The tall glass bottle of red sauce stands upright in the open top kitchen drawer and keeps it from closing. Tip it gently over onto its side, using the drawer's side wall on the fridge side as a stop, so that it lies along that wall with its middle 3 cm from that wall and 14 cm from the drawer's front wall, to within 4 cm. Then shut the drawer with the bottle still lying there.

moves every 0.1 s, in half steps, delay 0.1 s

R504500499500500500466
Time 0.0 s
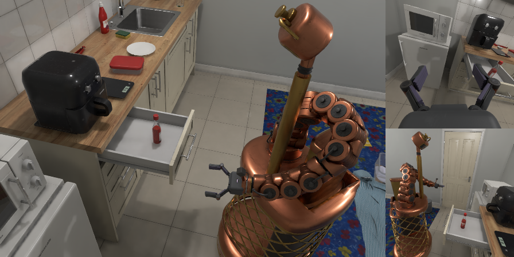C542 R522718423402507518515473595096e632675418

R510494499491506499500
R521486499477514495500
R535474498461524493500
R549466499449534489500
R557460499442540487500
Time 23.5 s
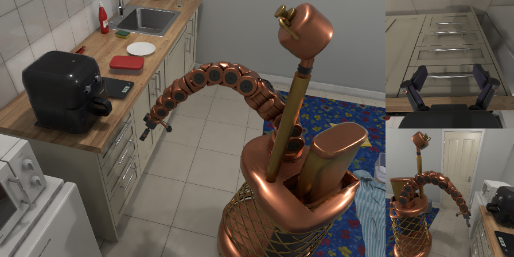C542 R448772542456589511476500403096e521672529

hold
hold
hold
hold
hold
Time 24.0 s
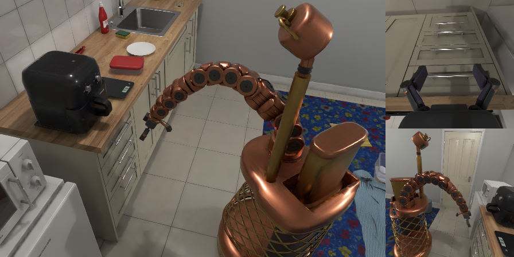C542 R448771542456589511476500403096e521672529

hold
hold
hold
hold
hold
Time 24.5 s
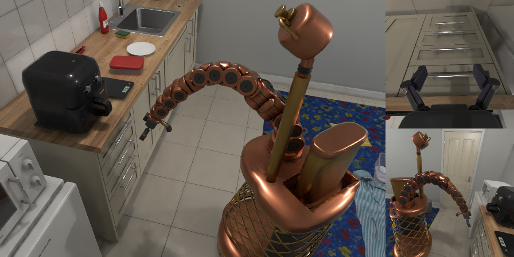C542 R448771542456589511476500403096e521672529

done
